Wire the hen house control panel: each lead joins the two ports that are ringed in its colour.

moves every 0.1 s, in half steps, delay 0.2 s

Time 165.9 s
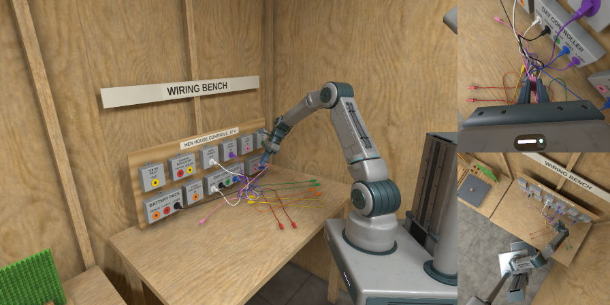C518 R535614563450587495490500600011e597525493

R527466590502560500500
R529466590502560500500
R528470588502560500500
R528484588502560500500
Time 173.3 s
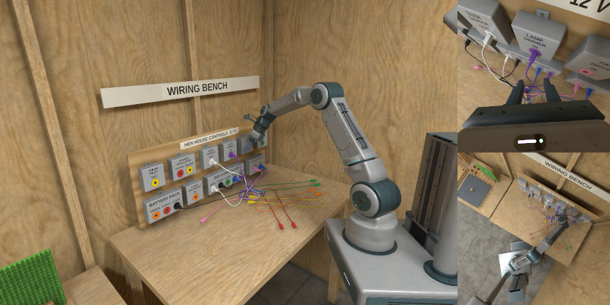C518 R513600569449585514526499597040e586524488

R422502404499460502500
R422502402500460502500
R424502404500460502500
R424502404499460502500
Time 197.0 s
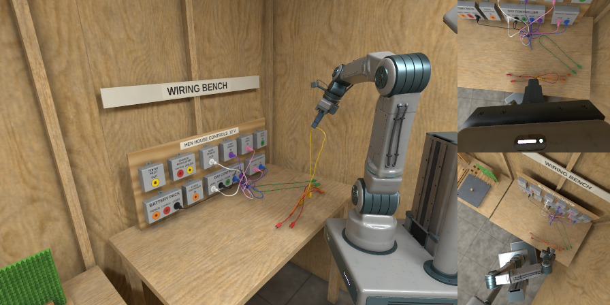C518 R584559519463589526557500582000e604505416

R433442482498498500500e498500500
R447456485498498500500
R463470491
R481484497
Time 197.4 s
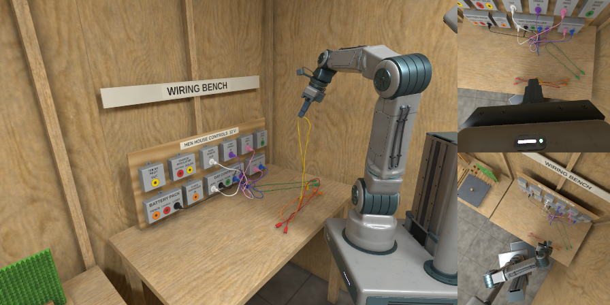C518 R567545514464590524555500583000e603506414

R493494498500500500500
hold
R500500500
hold
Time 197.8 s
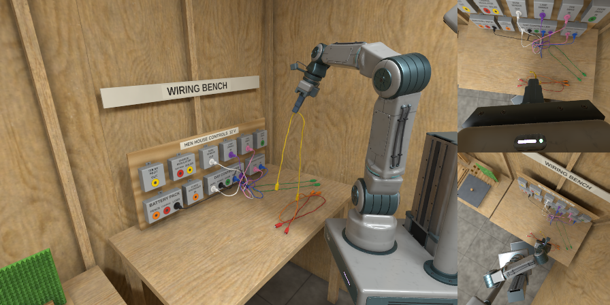C518 R564542513464590524555500583000e603506415

hold
hold
hold
hold
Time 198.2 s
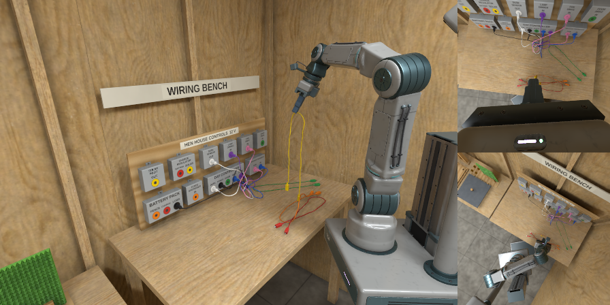C518 R564542513464590524555500584000e603506415

hold
hold
hold
hold
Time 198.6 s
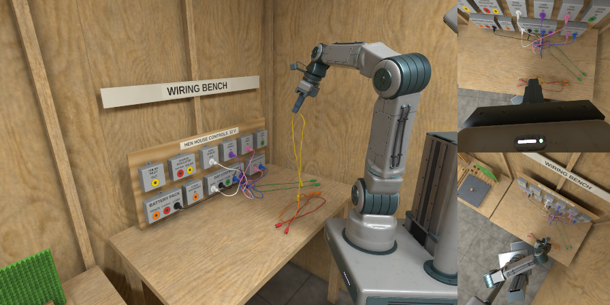C518 R564542513464590524555500584000e603506415

hold
hold
hold
hold
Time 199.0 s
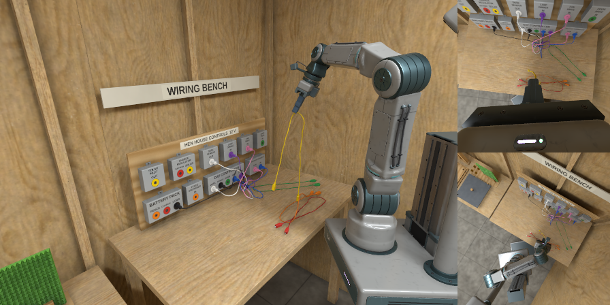C518 R564542513464590524555500584000e603506415

hold
hold
hold
hold
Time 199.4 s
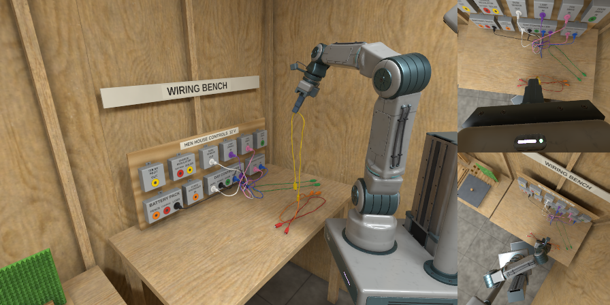C518 R564542513464590524555500584000e603506415

hold
hold
hold
hold
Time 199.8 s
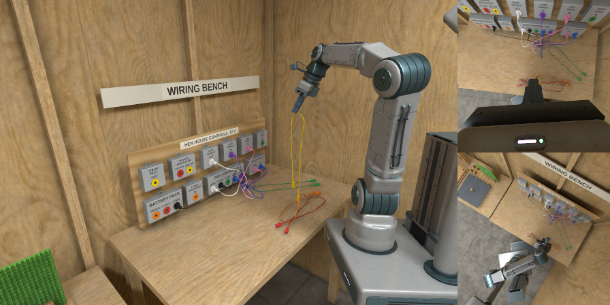C518 R564542513464590524555500584000e603506415

hold
hold
hold
hold
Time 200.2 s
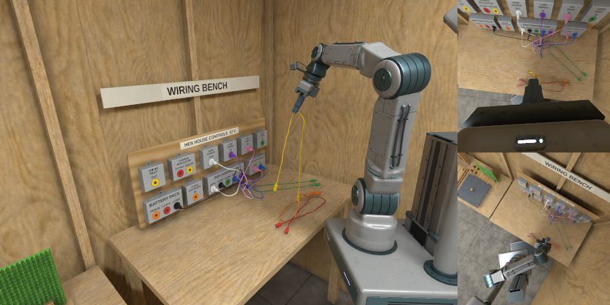C518 R564542513464590524555500584000e603506415

hold
hold
hold
hold
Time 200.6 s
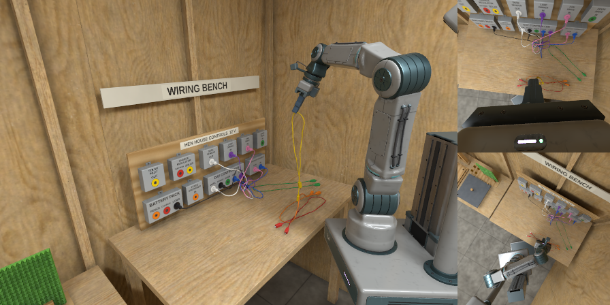C518 R564542513464590524555500584000e603506415

hold
hold
hold
hold
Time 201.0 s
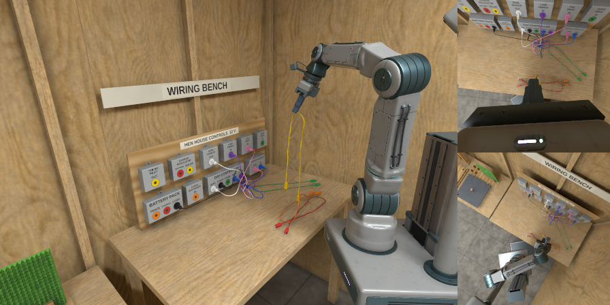C518 R564542513464590524555500584000e603506415

hold
hold
hold
hold
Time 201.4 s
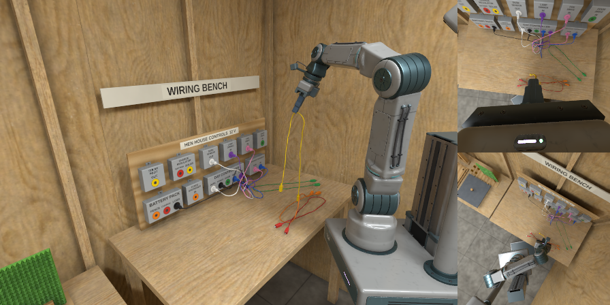C518 R564542513464590524555500584000e603506415

hold
hold
hold
hold
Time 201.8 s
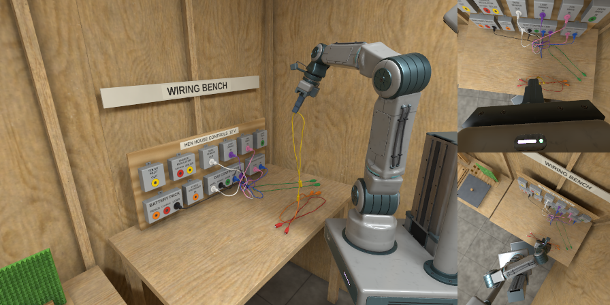C518 R564542513464590524555500584000e603506415

hold
hold
hold
hold
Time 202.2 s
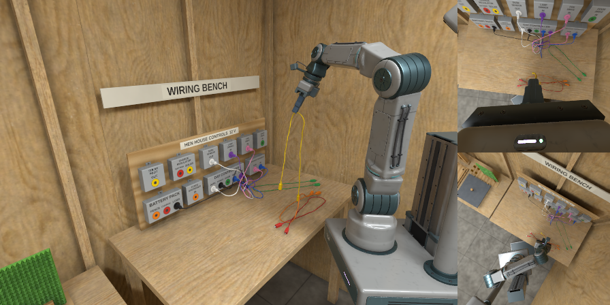C518 R564542513464590524555500584000e603506415

hold
hold
hold
hold
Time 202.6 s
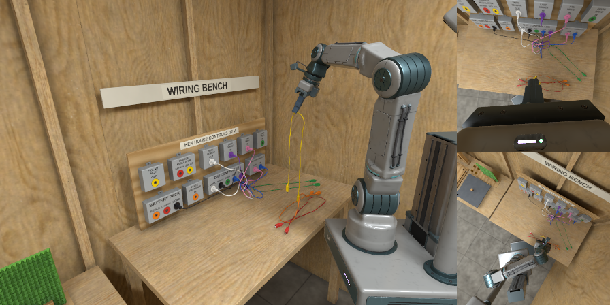C518 R564542513464590524555500584000e603506415

hold
hold
hold
hold
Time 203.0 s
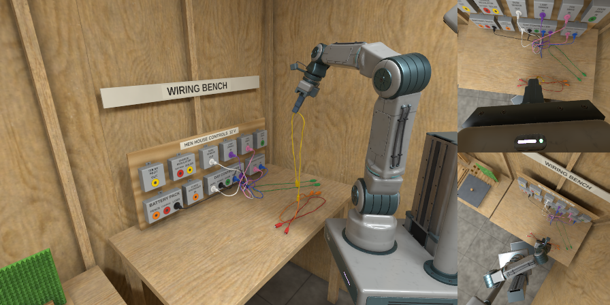C518 R564542513464590524555500584000e603506415

hold
hold
hold
hold
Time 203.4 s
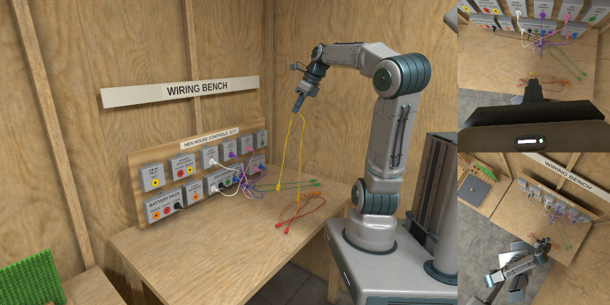C518 R564542513464590524555500584000e603506415

hold
hold
hold
hold
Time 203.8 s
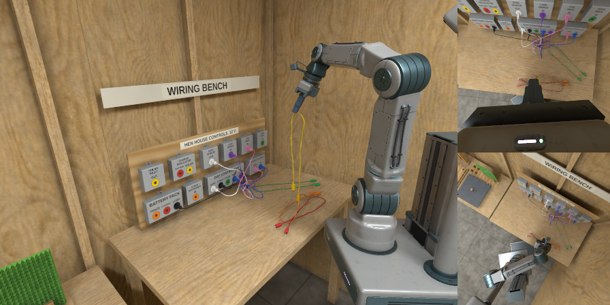C518 R564542513464590524555500584000e603506415

hold
hold
hold
hold
